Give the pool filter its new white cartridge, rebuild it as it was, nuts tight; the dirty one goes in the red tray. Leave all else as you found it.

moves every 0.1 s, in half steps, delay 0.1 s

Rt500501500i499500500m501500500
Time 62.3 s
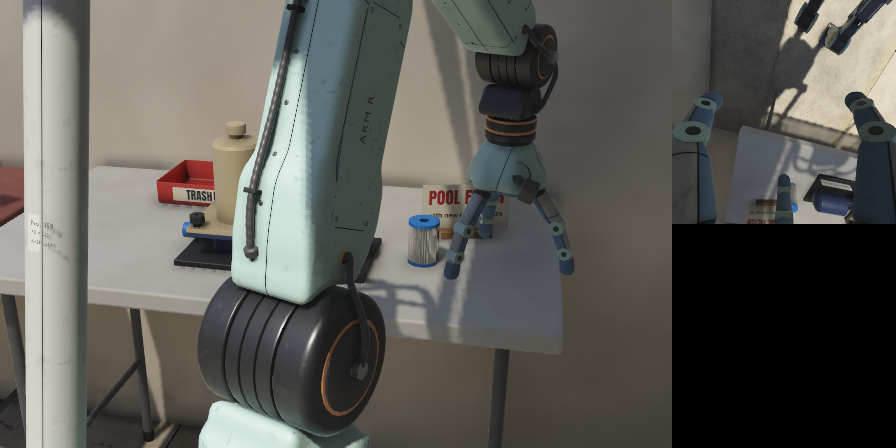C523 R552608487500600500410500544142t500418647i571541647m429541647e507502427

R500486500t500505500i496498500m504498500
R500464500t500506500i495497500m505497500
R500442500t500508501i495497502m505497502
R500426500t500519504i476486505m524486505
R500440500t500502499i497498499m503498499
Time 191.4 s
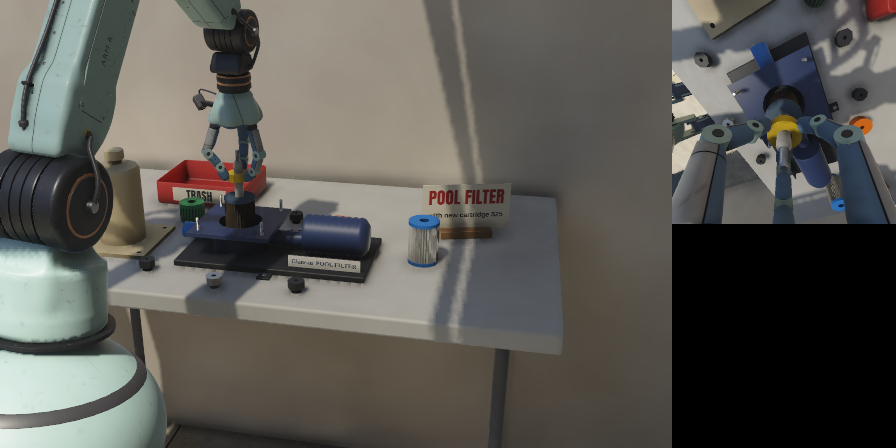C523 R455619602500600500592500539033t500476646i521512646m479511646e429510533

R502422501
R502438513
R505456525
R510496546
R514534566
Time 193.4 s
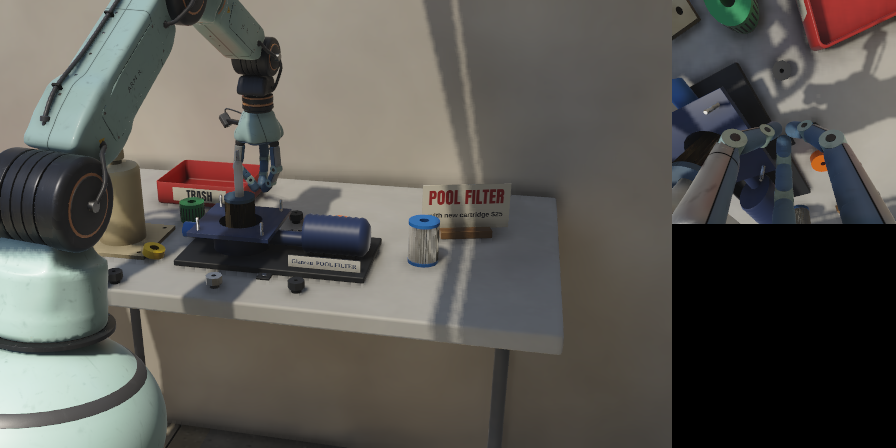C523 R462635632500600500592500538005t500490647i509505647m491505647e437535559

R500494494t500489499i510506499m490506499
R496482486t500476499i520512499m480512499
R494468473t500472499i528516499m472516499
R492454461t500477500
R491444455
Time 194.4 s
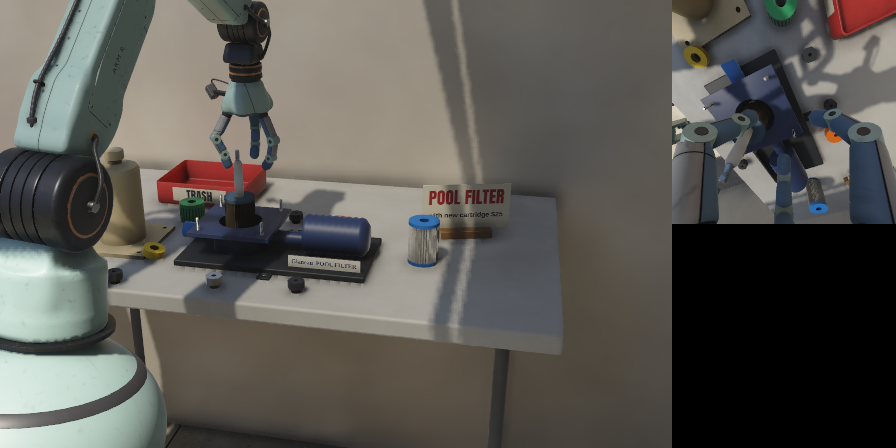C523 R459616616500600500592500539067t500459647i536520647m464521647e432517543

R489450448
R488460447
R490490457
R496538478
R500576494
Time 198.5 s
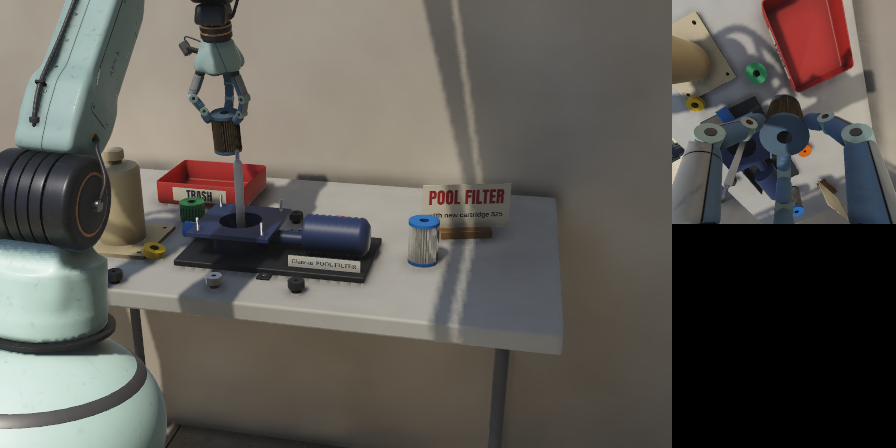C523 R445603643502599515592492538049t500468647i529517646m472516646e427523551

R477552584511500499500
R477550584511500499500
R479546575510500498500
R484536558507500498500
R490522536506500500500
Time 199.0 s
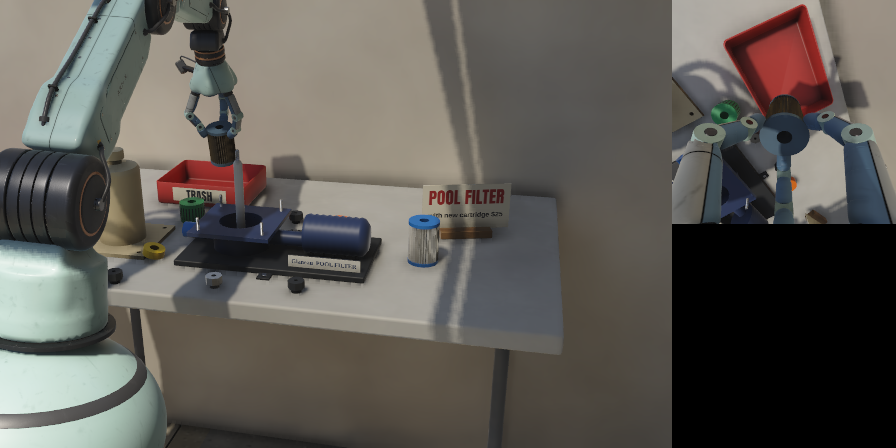C523 R439616665503597523592488537049t500468647i529517646m472516646e425541566

hold
R500500503503500500500
R500498500
hold
hold
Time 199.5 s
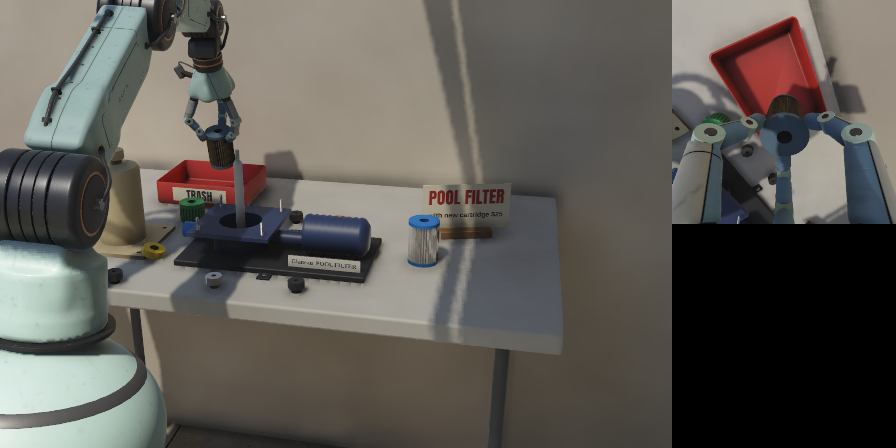C523 R437619670504597526592487537049t500468647i529517646m472516646e424546569

R502538501
R502574501
R500580500
R498558499
R500534500i485488494
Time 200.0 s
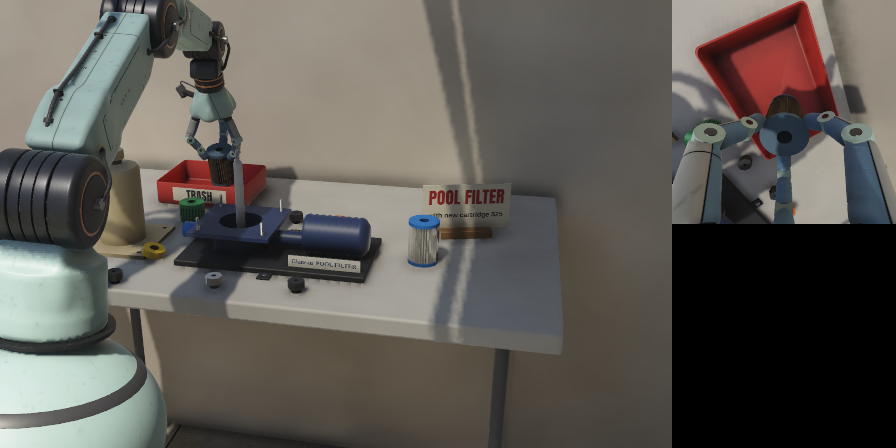C523 R437631670504597525592487537049t500468647i529517646m472516646e424550571

R501520498t500511497i489491496m512493496
Rt500504499i496497499m504498499
R500500500t500499500i501501500m499500500
Rt500497500i502502500m497501500
Rt500495500i504502500m496502500
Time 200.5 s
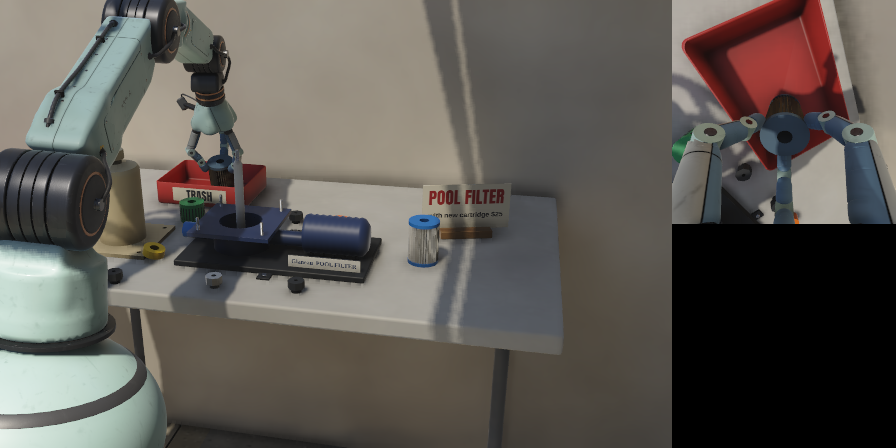C523 R437636670504597526592487537052t500467647i530517646m471517646e424551572

Rt500488500i509505500m490506500
Rt500491500m493504500
Ri505503500
hold
hold
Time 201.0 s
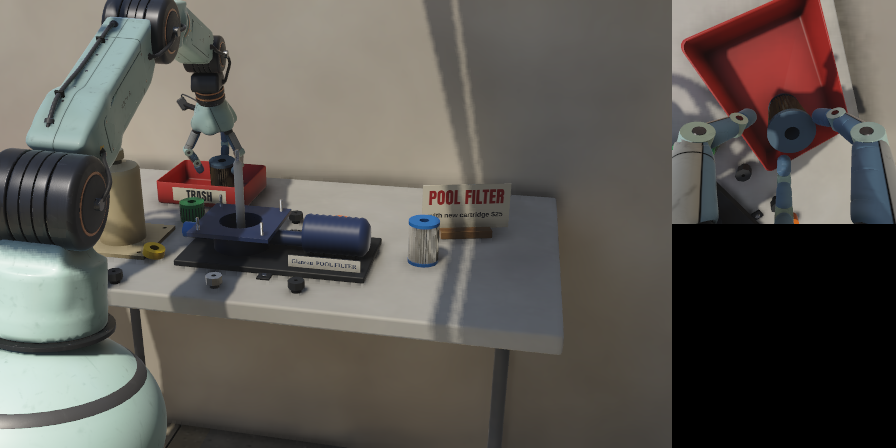C523 R437636671504597526592487537072t500456647i539522647m463522646e424551572

hold
R500494500
R500486500
R500474500
R503464497t500501500
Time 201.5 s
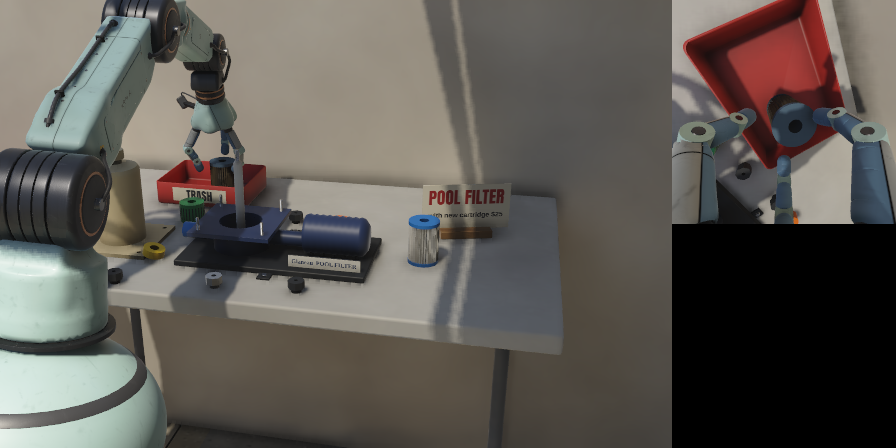C523 R437635671504597526592487537073t500456647i539523647m462522646e424551572

R521456482497500500500t500505499i494497499m505497499
R547456464494500500500t500502500i497498500m502499500
R569472449494500500500t500505499i493496499m506496499
R580490439494500500500t500499500i500500501m499500501
R585500433493500502500t500499500
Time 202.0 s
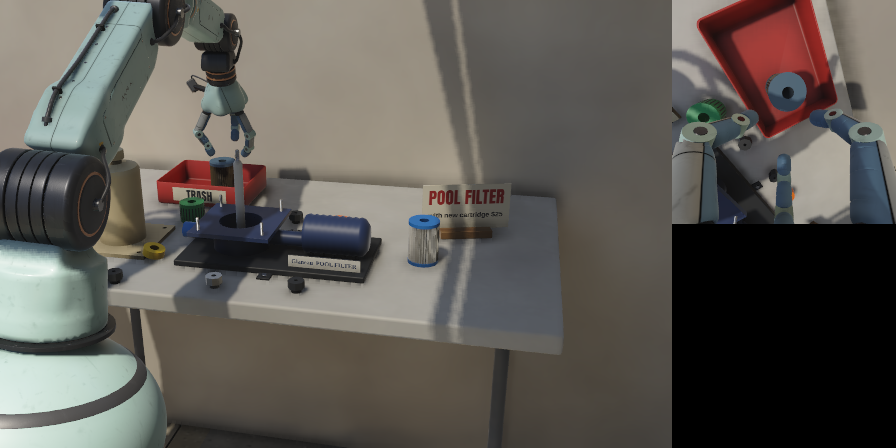C523 R446625663504597523592488537065t500459646i535520646m466520646e428543567

R585504433493500502500
R585504436494500500500m499501500
R586502435493500499500
R586502435492500501500
R586500435493500502500
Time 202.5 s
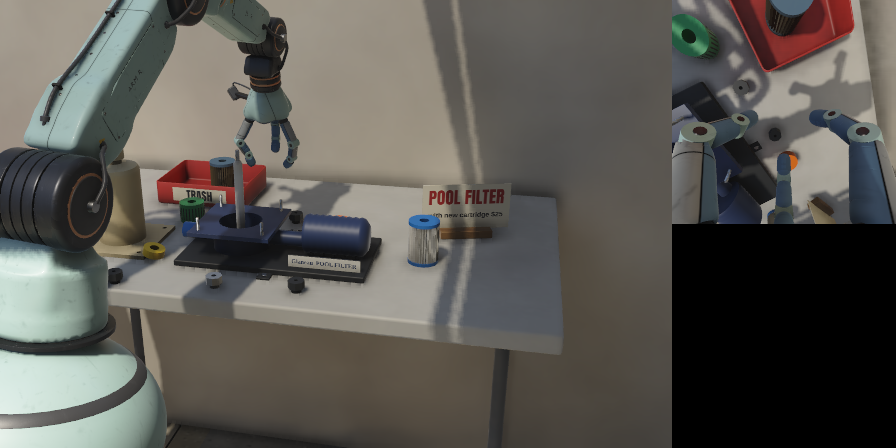C523 R469625645503598518592491538067t500459646i536521647m464520647e438535558

R585502433494500500500
R585502433493500499500
R584502435492500501500
R585502436
R586504435494502500500
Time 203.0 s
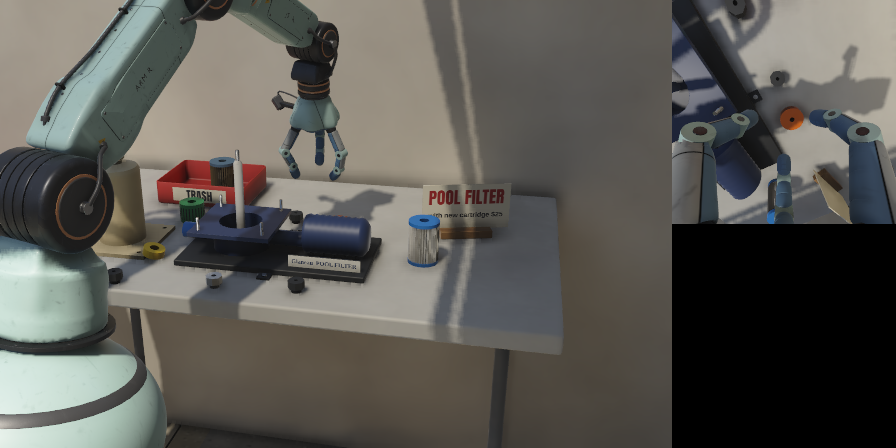C523 R492626627501599512592494539067t500459646i536521647m464521646e448532551

R584504435493500499500
R584506435492500501500
R585508436492500501500
R586510435
R585512433494500500500
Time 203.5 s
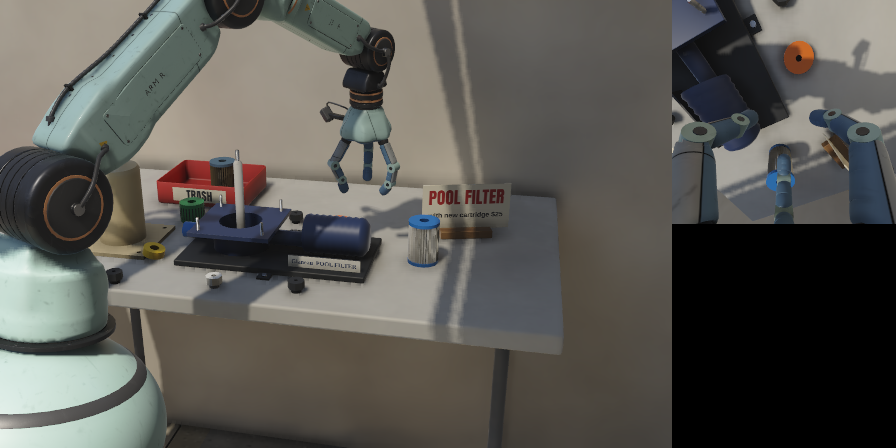C523 R515627609500600506592497539067t500459646i536521647m464521646e459535546

R584514435493500499500
R581514438493500499500
R565510450494500500500
R543508466
R523504483
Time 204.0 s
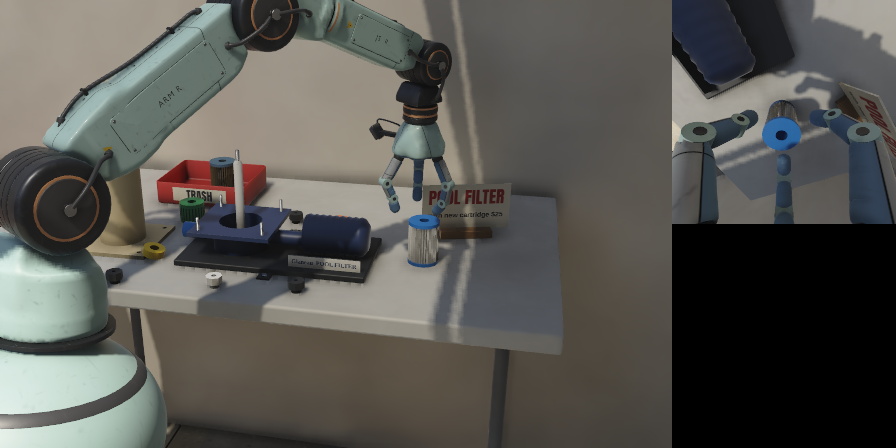C523 R537630592500600501592500539067t500459646i536521647m464521646e471542541

hold
hold
hold
hold
R498512499
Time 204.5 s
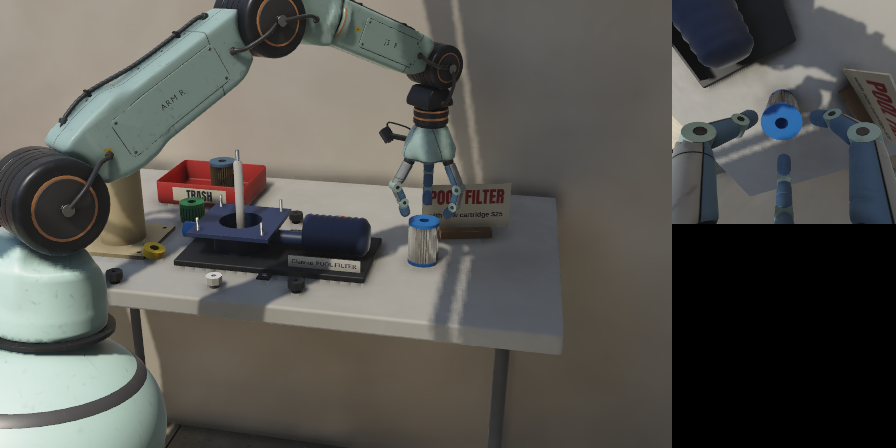C523 R539631590500600500592500539067t500459646i536521647m464521646e473544541

R495524496t500505500i495497499m504498500
R497532497
R498530499t500505500i495497500m504498500
R500520500t500505500i496498500m504497500
R500510500t500505500i496498500m504497500
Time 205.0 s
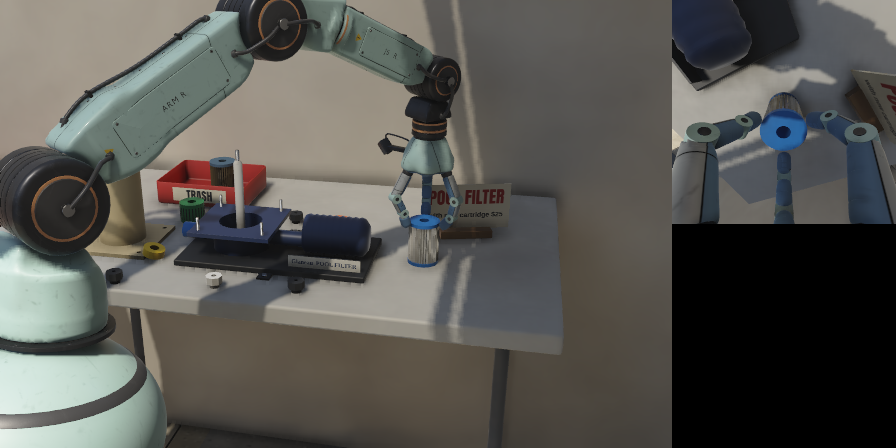C523 R539636589500600500592500539058t500463646i531518646m468519647e473545541

R500504500t500501500i496498500m504497500
Rt500499500i501500500m504498500
Rt500503499i496497499m504498499
Rt500510498i490494497m509495497
Rt500515496i483491494m515492494
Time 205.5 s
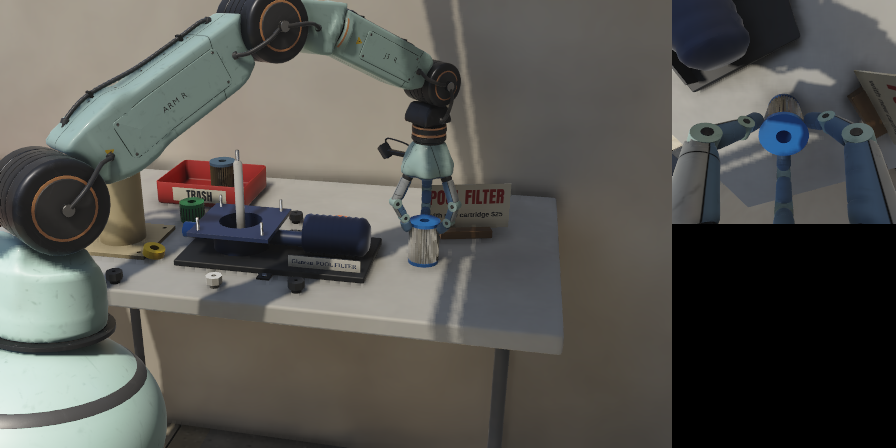C523 R539638589500600500592500539051t500466646i529517647m472516647e473546541

Ri483490494m516491494
Ri483490493
R500496500
R500488500
R500476500
R498466499
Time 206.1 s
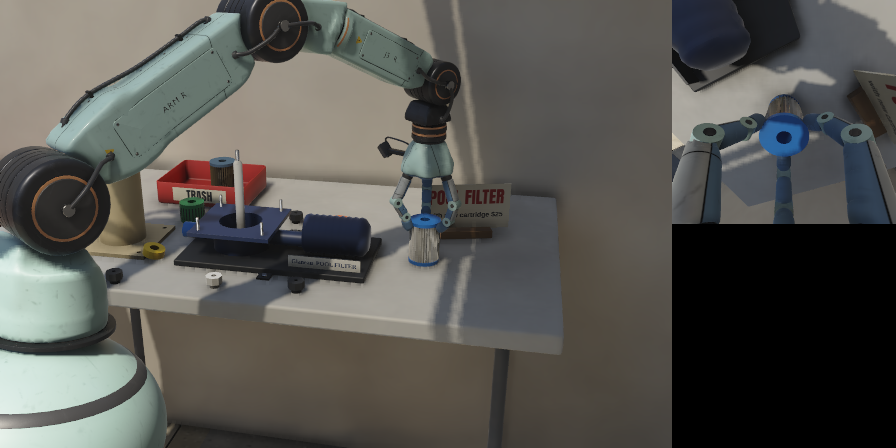C523 R539637589500600500592500539049t500468646i528517646m472516646e473545541

R487448502
R472432505
R457420507
R444414509
R435414510i485489494
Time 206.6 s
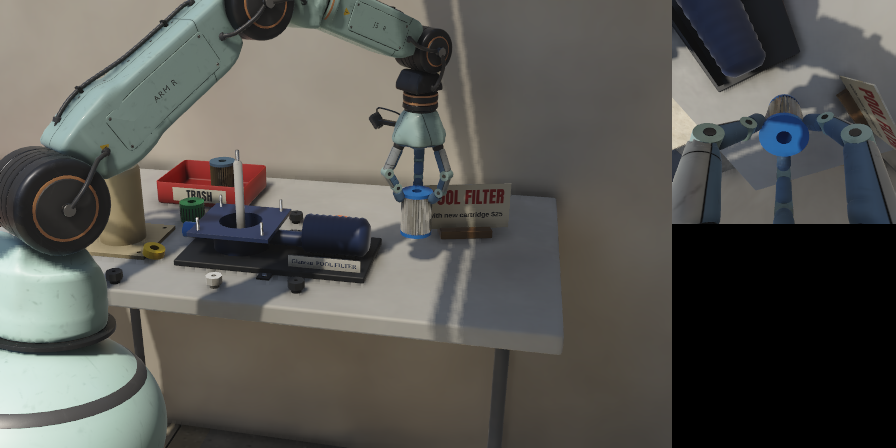C523 R533622590500600500592500539049t500468646i528517646m472516646e467536539

R433416510
R430418510
R428424512
R423428512
R417432513499500502500
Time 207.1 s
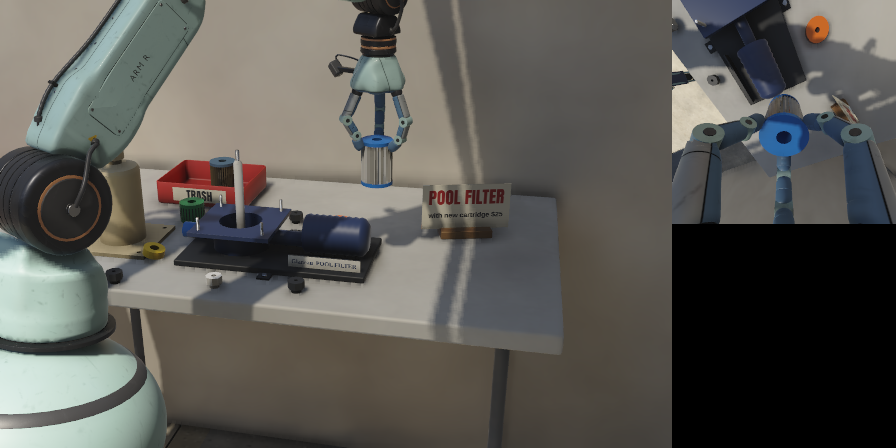C523 R515599593501600501592499539049t500468646i528516646m472516646e453521535

R413440514
R407452515
R402462515
R400474514
R396486515
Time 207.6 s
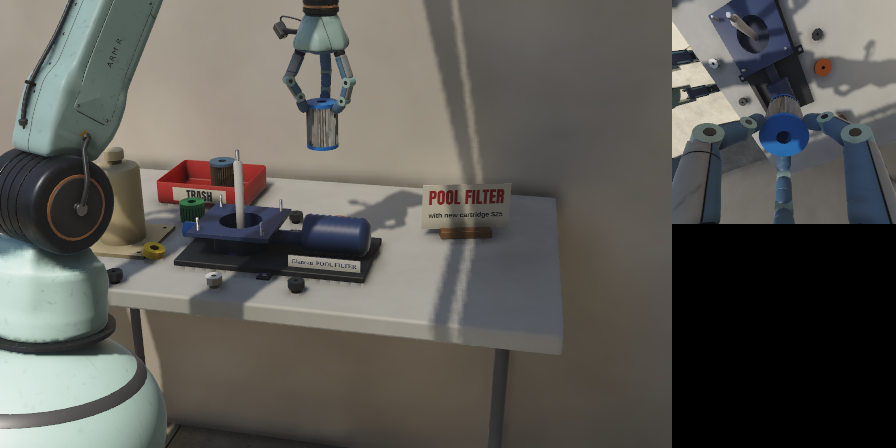C523 R491585597501600500592499539049t500468646i528516646m472516646e438510529

R395494517
R395500517
R400504514
R421510511
R448514508
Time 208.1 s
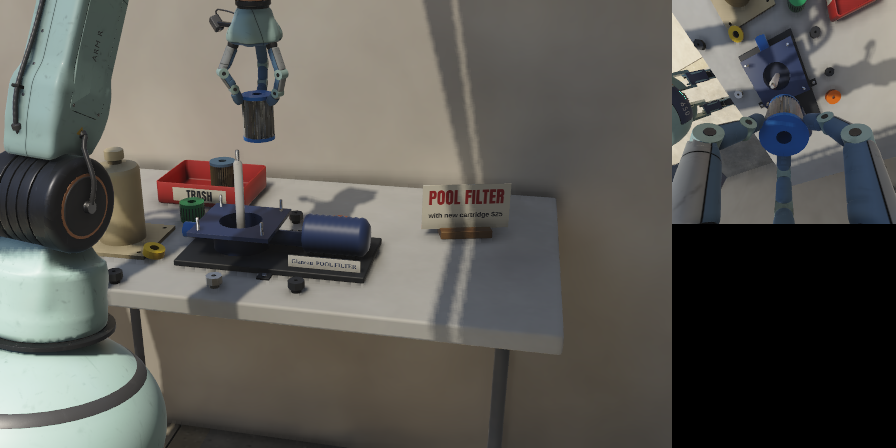C523 R465583601501600500592499539049t500468646i528516646m472516646e427505524

R475510505
hold
hold
hold
R500510500
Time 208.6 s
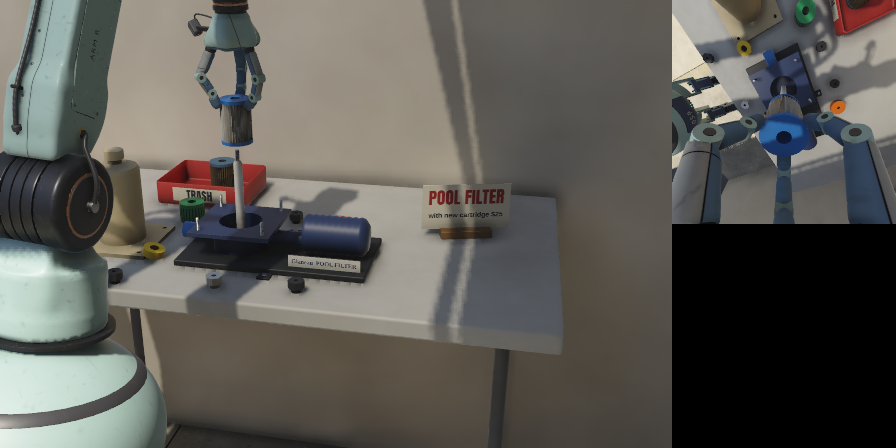C523 R455585602500600500592500539049t500468646i528516646m472516646e426504523

R498520499
R498528499
R500530500
R500534500
R500540500
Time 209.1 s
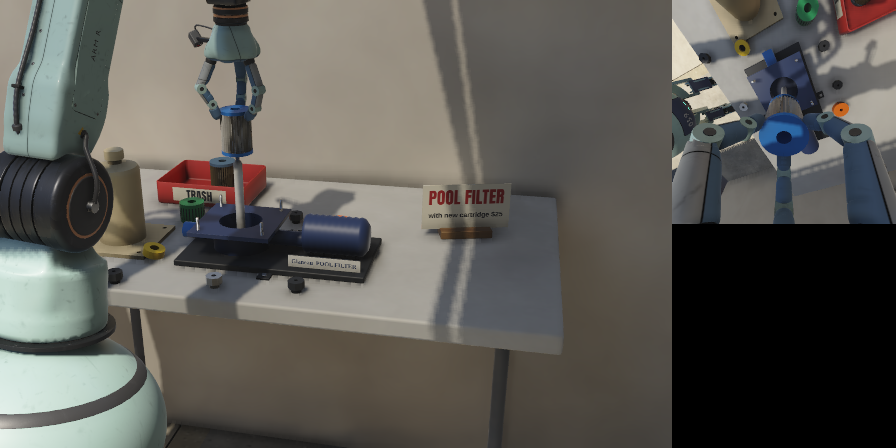C523 R455591602500600500592500539049t500468646i528516646m472516646e426505524

R498560499
R500578500
R500588500
R501588498
R500584497
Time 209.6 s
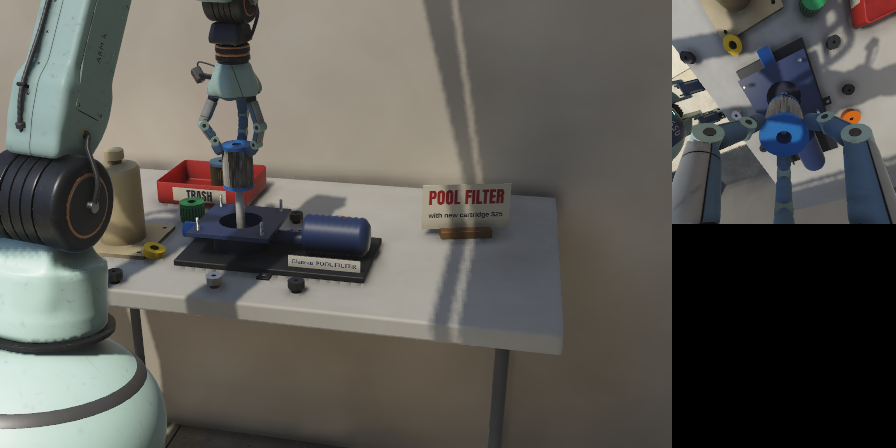C523 R455606602500600500592500539049t500468646i528516646m472516646e428508530

R498582499
R500568500
R500550500
R500532500
R498518499t500510497i488492496m511493496
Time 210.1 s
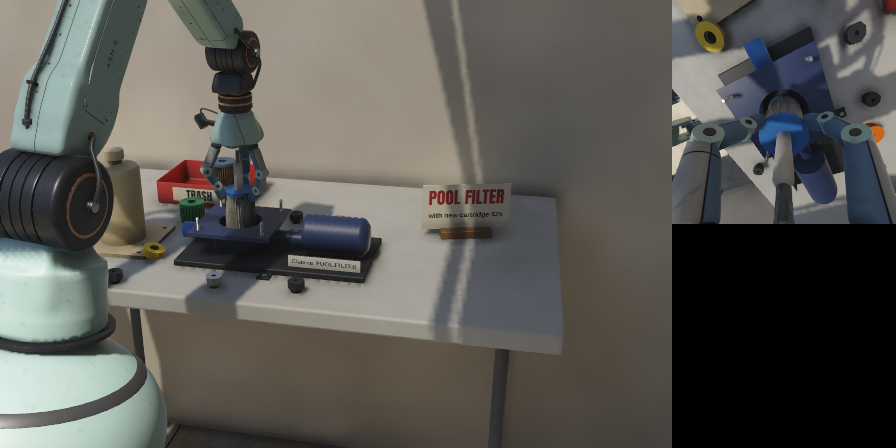C523 R455628602500600500592500539049t500468646i528516646m472516646e431513538

Rt500503499i496497499m504498499
Rt500499500i501500500m499501500
R500500500t500497500i503501500m497502500
Rt500495500i504502500m496502500
Rt500492500i507504500m493504500
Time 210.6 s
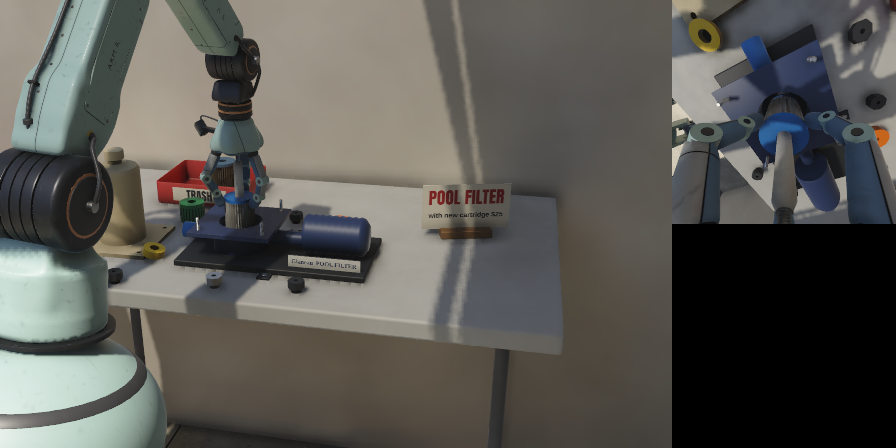C523 R455631602500600500592500539054t500465647i531517647m470517646e432514539

Rt500494500i505503500m495503500
Rt500497500
R500496500
R500488500
R500476500
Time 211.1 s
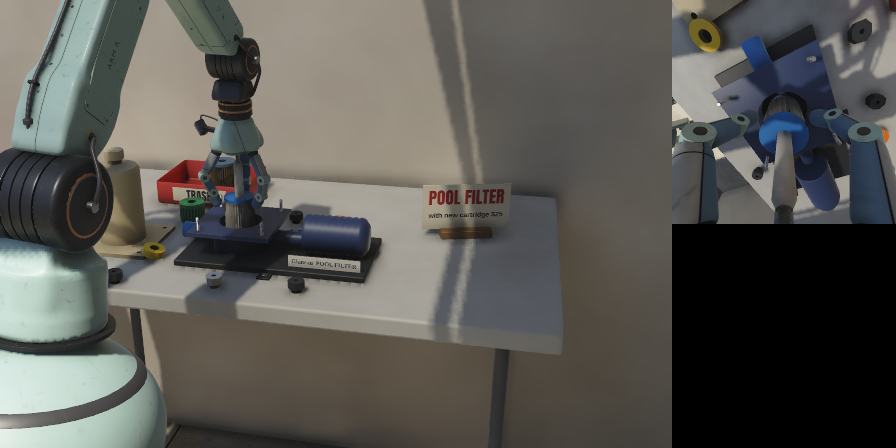C523 R455630602500600500592500539067t500459647i536520647m464520646e432514539

R500460500
R500444500
R502428501
R502418501
R500414500
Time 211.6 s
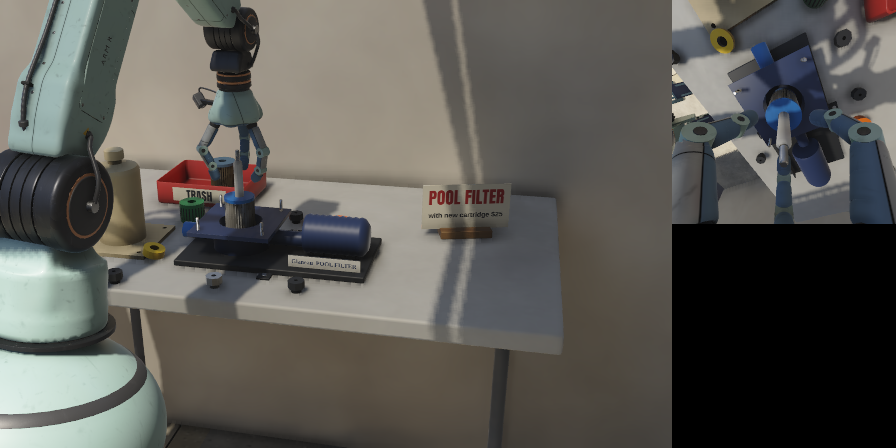C523 R455616602500600500592500539067t500459647i536520647m464520646e429510533

R500420500499494502500t500505500i496498500m504498500
R500438503499482502500
R496458502500470503500t500505500i496498500m504498500
R484478497500464506500t500505500i496498500m504498500
R473492495500464506500t500501500i498499500m502499500
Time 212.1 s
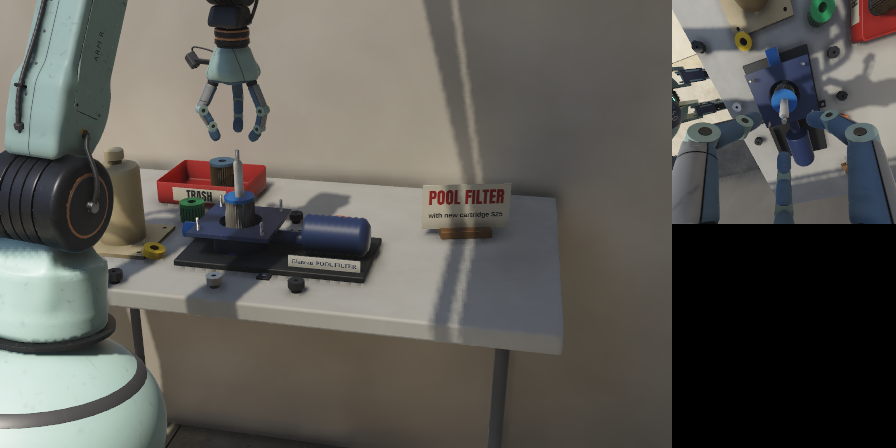C523 R455599602498600500585501553058t500464647i532519647m468519646e427506527

R464504495502466504500t500505498i493496498m507496498
R460510494502466504500t500502500i498499500m501499500
R460512491502464504500t500506499i493496498m507496498
R458512493502464504500t500500501i499499500m501499500
R460516494503466505500t500498501i502501501m499501501
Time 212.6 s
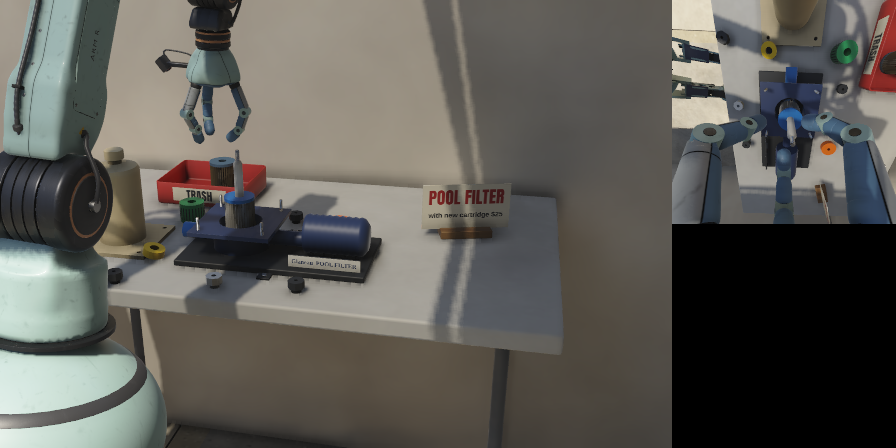C523 R444600600494600500562503578044t500470646i526515645m474515645e425505524

R463520494503466505500
R466524494503464505500
R466526494503464505500
R467528495503466505500m499500500
R470530495503466505500
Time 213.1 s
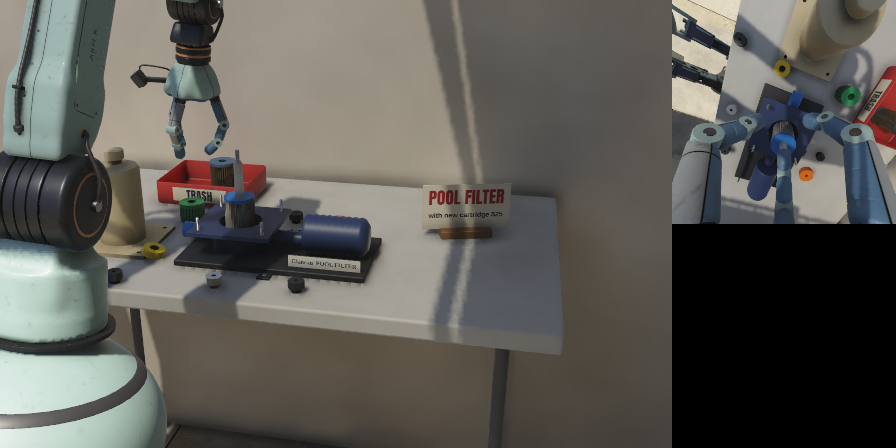C523 R434606599490599501533503594050t500467647i529516647m472516646e423504524

R473532495505466504500
R473534495505466504500
R474536496505464504500
R477536496506466505500
R477538496506466505500
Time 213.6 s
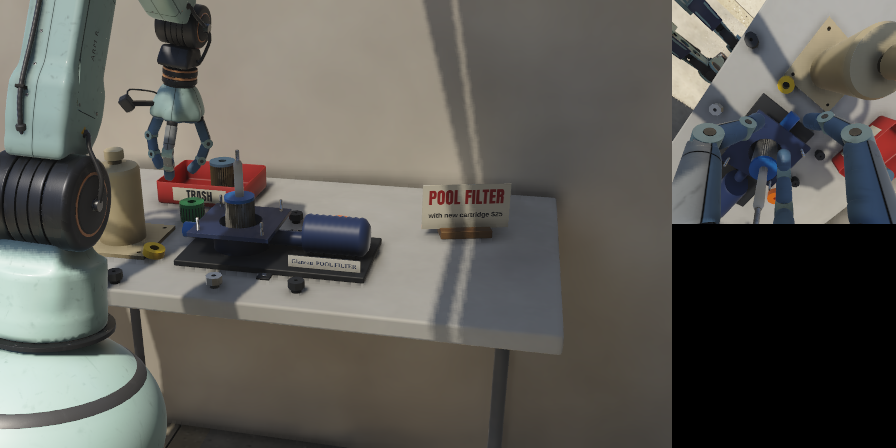C523 R427616598486599500501500600050t500467647i529516647m471516647e423505527

R479536497506466505500
R480536496506466505500
R480538496506466505500
R481540497507464504500
R484540497507466504500
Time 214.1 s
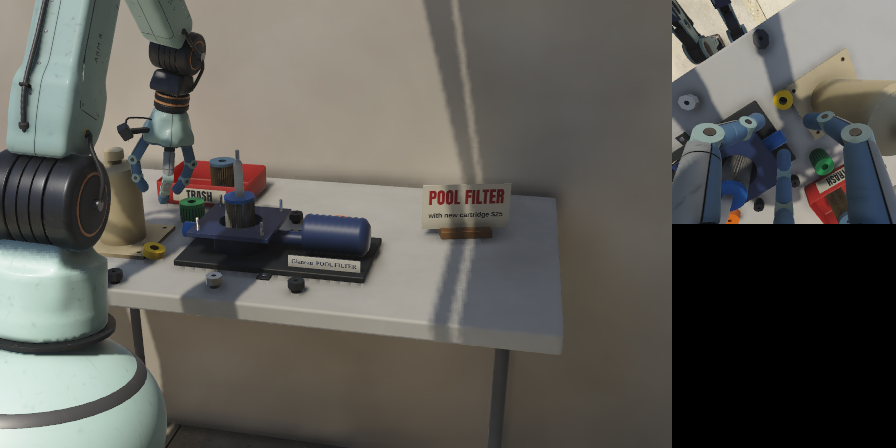C523 R421626597481598501469493595050t500467647i529516647m471516647e423508531

R484540497507466504500
R486540498507466504500
R490540496507468504500
R494540498507474504500
R498544499
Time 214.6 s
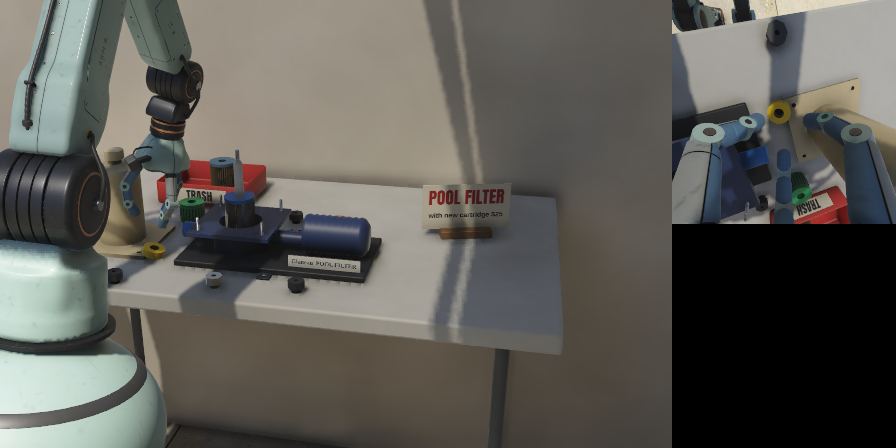C523 R417637596477597500441486580050t500467647i529516647m471516647e424512538

R500542500
R500532500500500500500
R500520500
hold
R500502500
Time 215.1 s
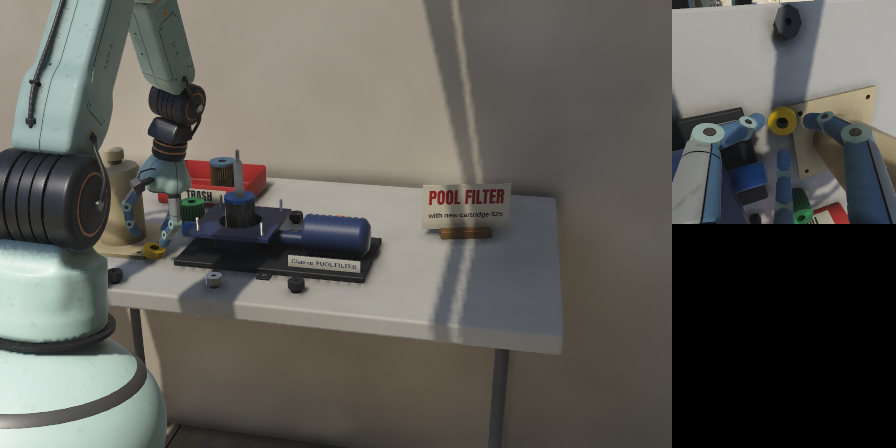C523 R417646596477597501439485577050t500467647i529516647m471516646e425516544

hold
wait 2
R498514499
R497528500t500505500i496498500m504498500
R494532500
R494528500t500506500i495497500m504498500
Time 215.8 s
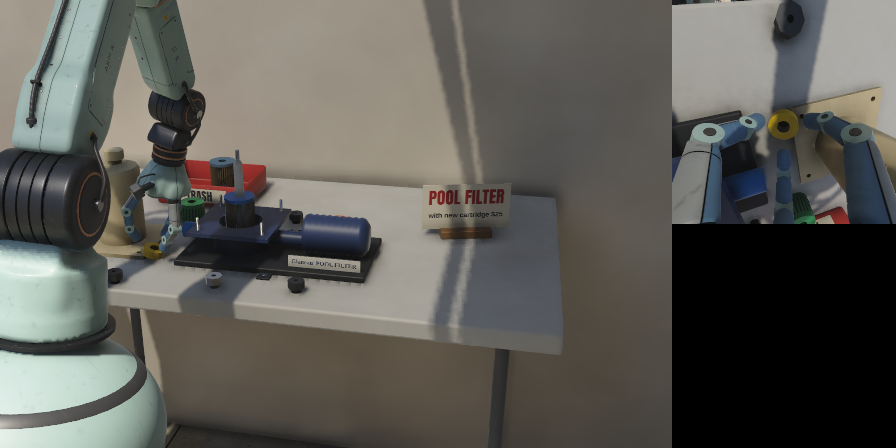C523 R417649596477597501439485577049t500468647i528516647m472516646e425518546

R496518499t500506500i496497500m504498500
R497510500t500505500i496497500m504498500
Rt500506500i495498500m504498500
Rt500502499i498499499m501499499
Rt500507497i491495496m508495496
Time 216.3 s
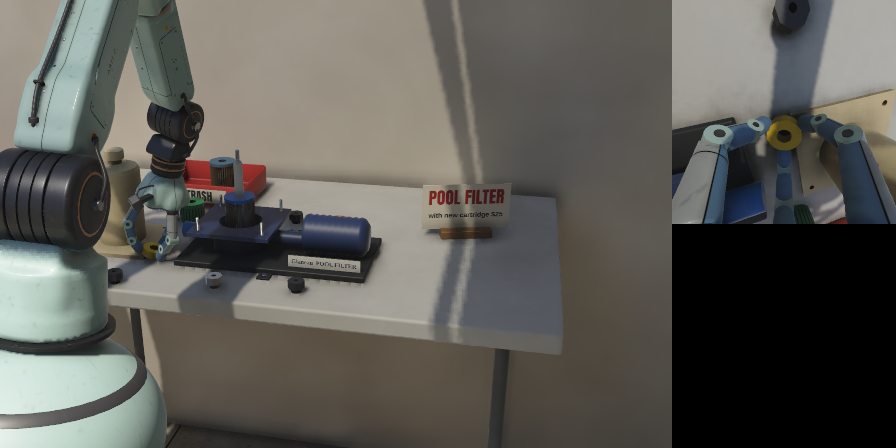C523 R416653596477597501439485577036t500476647i523513647m477514647e425520549

Rt500513494i484490492m516490492
Rt500517492i480488489m521488489
Rm520488491
Rt500512495i485491493m515491494
Rt500504498i495497498m505497498
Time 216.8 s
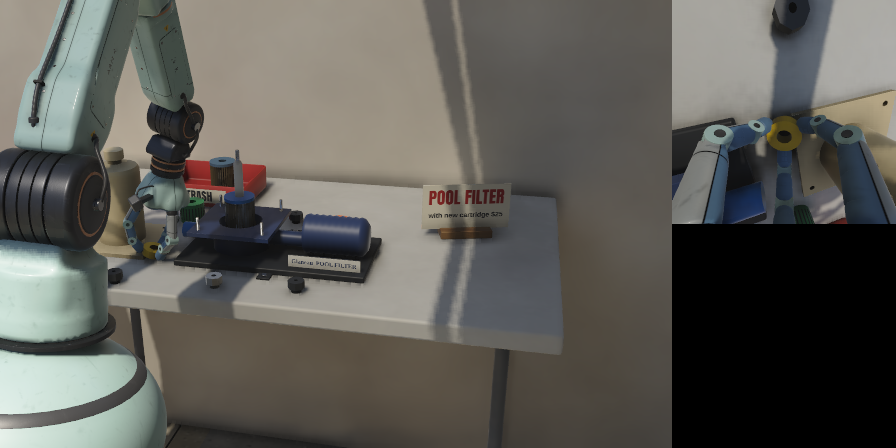C523 R416653596477597501439485577032t500477646i521513646m479513646e425520549

Rt500499500i501500500m499500500
Rt500497500i503501500m497501500
Rt500496500i503502500m497502500
hold
Rt500497500m499501500
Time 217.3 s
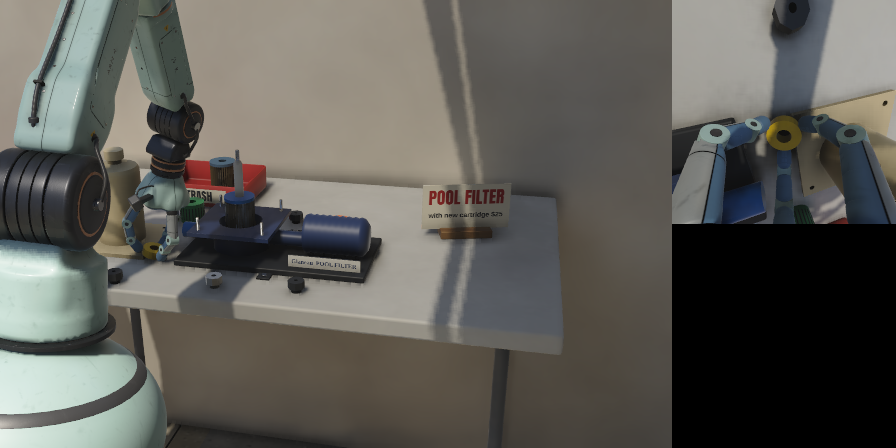C523 R416653596477597501439485577040t500473646i524514646m475515646e425520549

Ri501500500
hold
R500502500
R499504502t500504500i497498500m503497500
hold
Rt500504500i497498500m503498500
Rt500504500i497498500m504498500
Rt500501499m502499499
Rt500506497i491495496m509495496
Rt500511496i485491493m515491493
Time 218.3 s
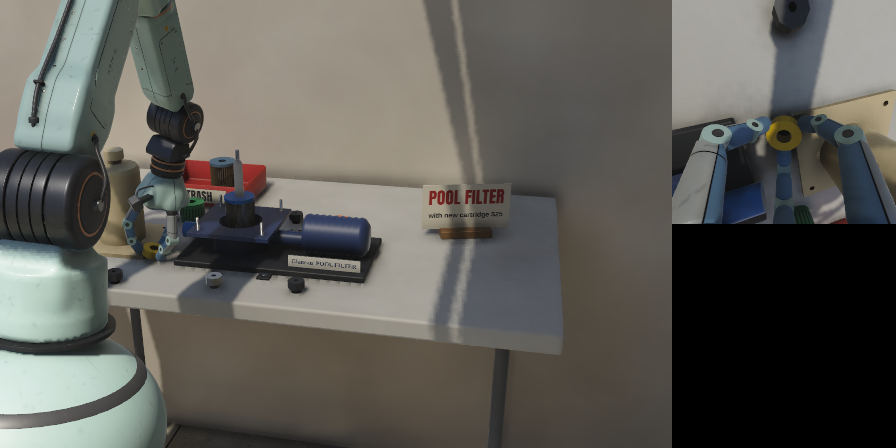C523 R416653596477597501439485577036t500475646i522513647m477513647e425520549

Rt500513495i483490491m517490492
Ri484491492
hold
hold
hold
R500496500
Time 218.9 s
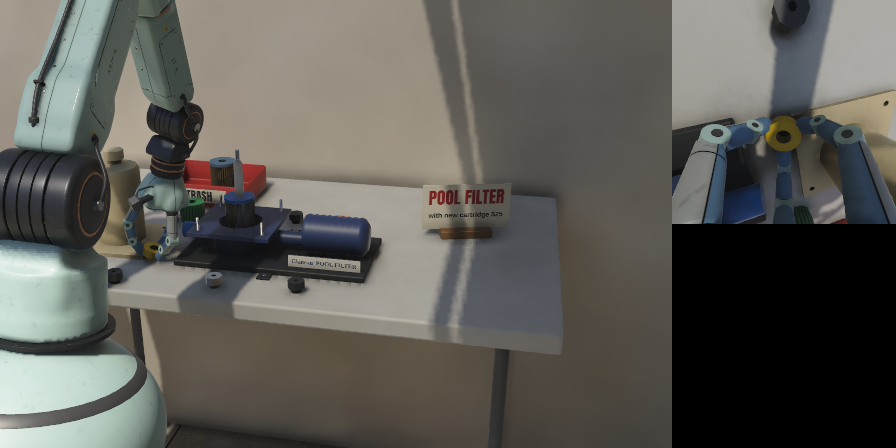C523 R416653596477597501439485577033t500476646i521512646m479512646e425520549

R500490500
R500478500
R500470500500502500500t500508497i490493496m510493496
R500462500497512500500
R498456499494524498500
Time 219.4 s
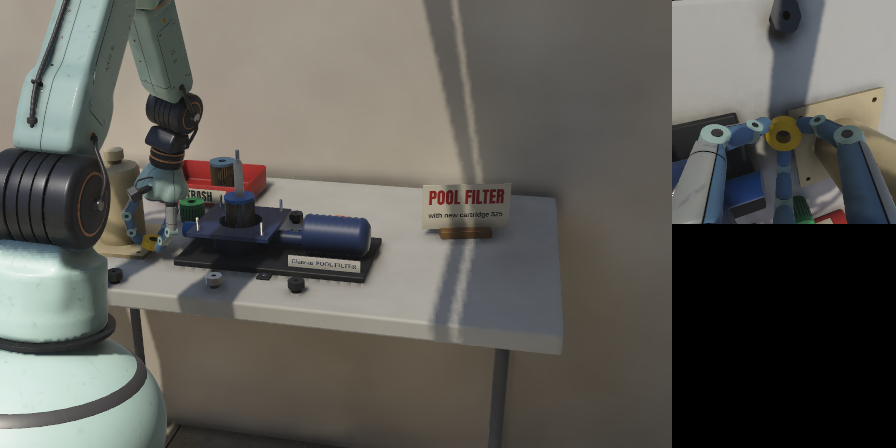C523 R416649596477597501439485578033t500476646i521512646m479512646e425518546

R499446502493530496500
R499442502491534498500
R500442500491536498500
R500442500493536496500t500509497i489492495m511493495
R499440502493536496500
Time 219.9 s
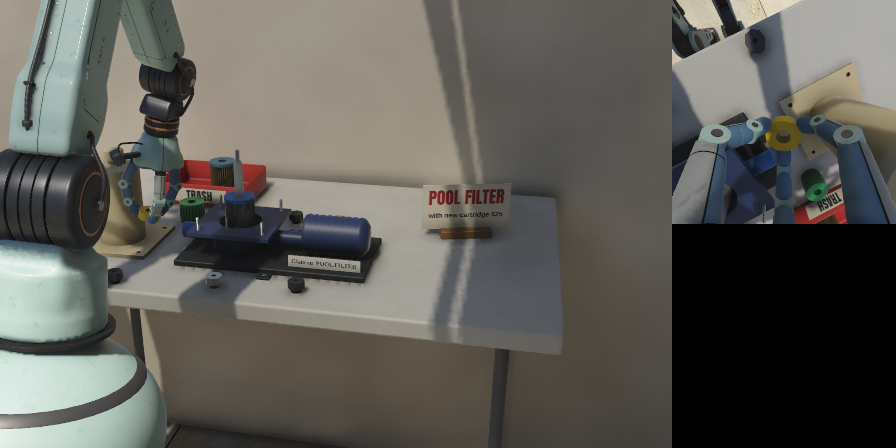C523 R415633596480598501466492594033t500475646i521512646m478512646e423511537

R499442502491536498500t500511496i487491494m513491494
R500442503491536498500
R502442501493536496500
R503440500493538496500i488492494
R504442501493536496500
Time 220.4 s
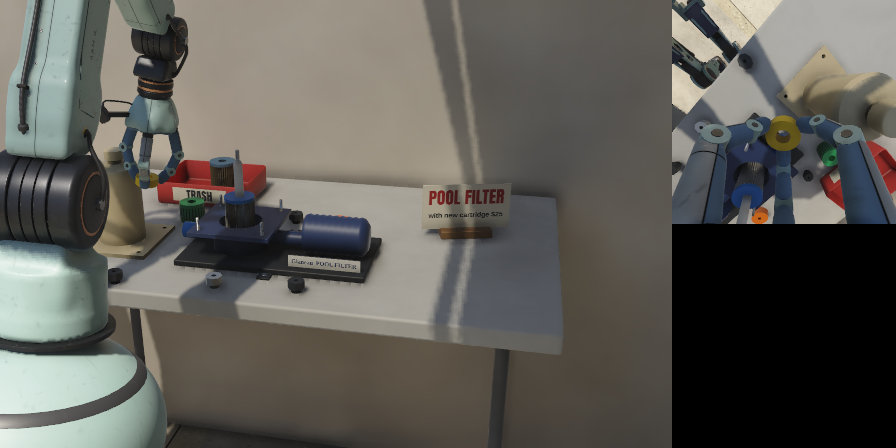C523 R416617596483599501500499600033t500475646i521512646m479512646e421505527

R510444504493536496500t500510496i490493495m511493495
R513446503494536498500t500509497m510493496
R523446504495536496500
R533454505494536495500
R543468508495536496500
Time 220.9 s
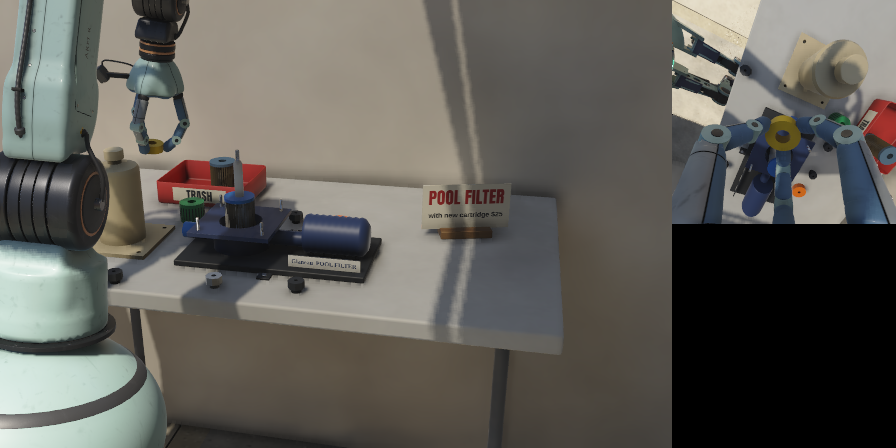C523 R420602597487599500534504594033t500475646i521512646m478512646e420502520

R550482509495538496500
R556494509495538496500
R559500509495536496500
R559504509495536496500i491493496
R559508509495536496500
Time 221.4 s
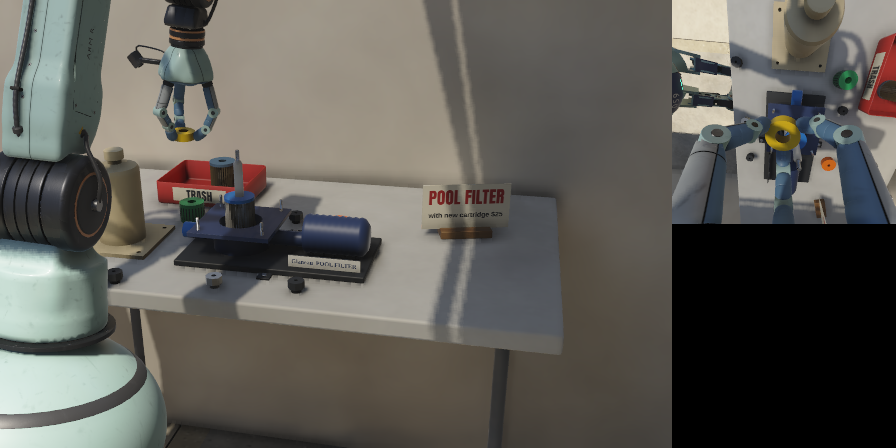C523 R433599599490599500562506579033t500475646i521512646m478511646e422503521

R557508510495536496500
R556508509497536495500
R557510508497538495500
R554510508498536496500
R544508507498528496500
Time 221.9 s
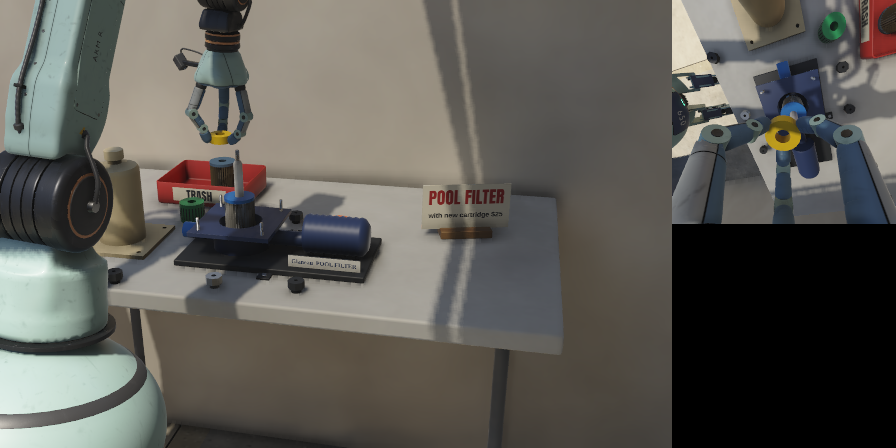C523 R450601601493600499587506549033t500475646i521512646m478511646e426506526

R530504505498518496500
R514502502500510497500
hold
hold
R500508500
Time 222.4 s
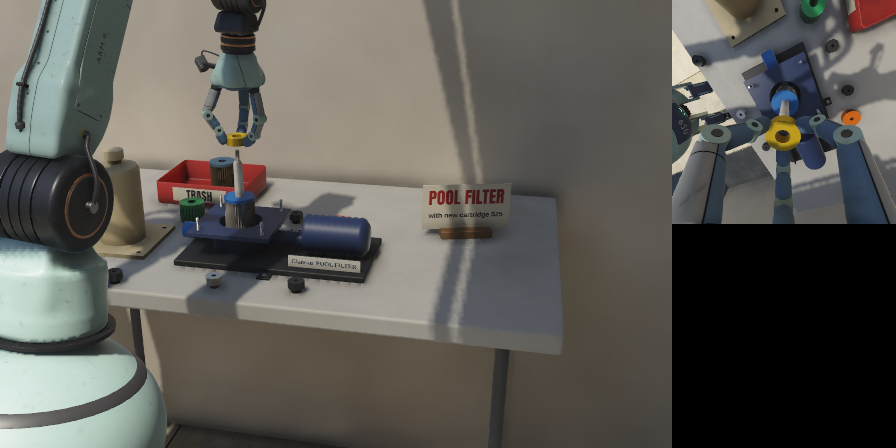C523 R456602602495600500592505538033t500475646i521512646m478511646e429507528

R502518501
R502526501
R500530500
R498536499
R500542500
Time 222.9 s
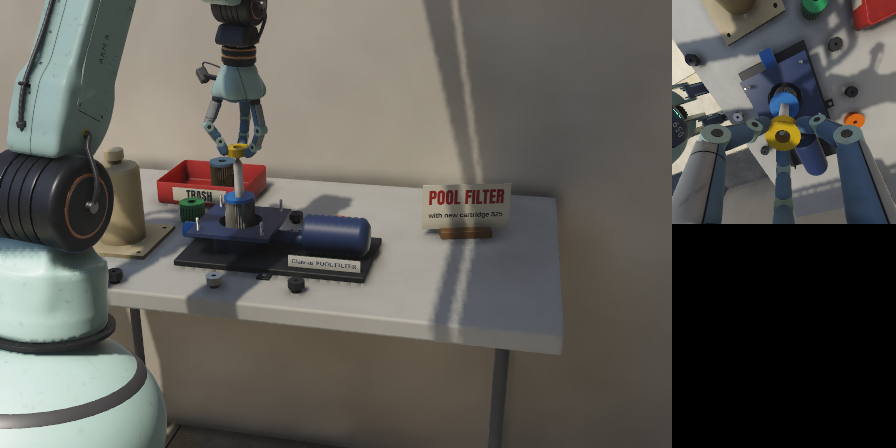C523 R456607602495600499592505538033t500475646i521512646m478511646e429508530

R500556500
R500568500
R500566500
R500550500t500511496i491492496m510493495
R500532500t500510496i492493496m509493496
